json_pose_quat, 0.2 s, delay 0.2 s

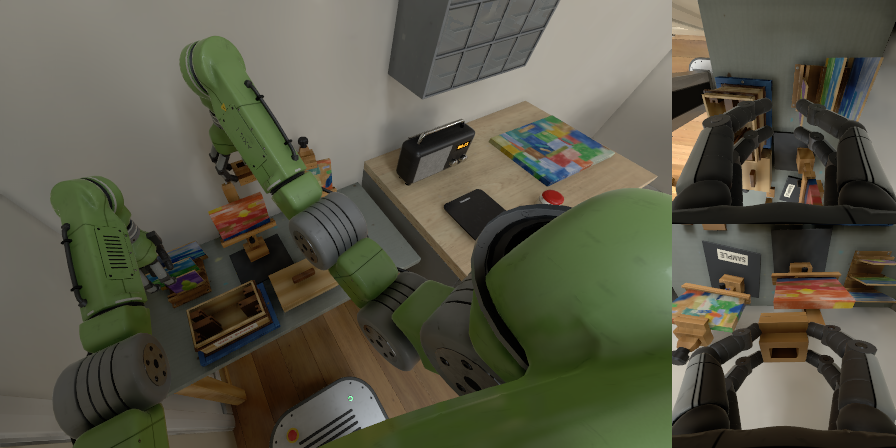R 639 -73 343, 23 1 -97, -5 100 0, 46, tips 19 -31 146, 18 31 146, -18 31 146, -18 -31 146. L 552 201 180, -9 1 -100, 100 4 -9, 26, tips 19 20 146, 18 -21 147, -18 -21 147, -18 21 146. Base. Camera 100 -34 791, 52 -28 -81, -47 -88 0
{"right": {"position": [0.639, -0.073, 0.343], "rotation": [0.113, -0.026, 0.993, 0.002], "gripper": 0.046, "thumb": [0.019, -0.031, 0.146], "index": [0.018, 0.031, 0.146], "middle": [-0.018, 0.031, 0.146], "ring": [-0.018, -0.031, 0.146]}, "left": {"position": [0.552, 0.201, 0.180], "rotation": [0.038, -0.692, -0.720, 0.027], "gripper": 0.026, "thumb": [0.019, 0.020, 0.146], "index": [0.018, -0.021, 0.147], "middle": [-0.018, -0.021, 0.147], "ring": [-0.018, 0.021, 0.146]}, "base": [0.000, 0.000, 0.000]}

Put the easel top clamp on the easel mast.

{"right": {"position": [0.658, -0.018, 0.338], "rotation": [0.078, -0.029, 0.997, -0.003], "gripper": 0.031, "thumb": [0.019, -0.012, 0.141], "index": [0.018, 0.002, 0.137], "middle": [-0.018, 0.003, 0.137], "ring": [-0.018, -0.002, 0.136]}, "left": {"position": [0.552, 0.202, 0.180], "rotation": [0.038, -0.692, -0.720, 0.028], "thumb": [0.019, 0.021, 0.146], "middle": [-0.018, -0.021, 0.146]}}
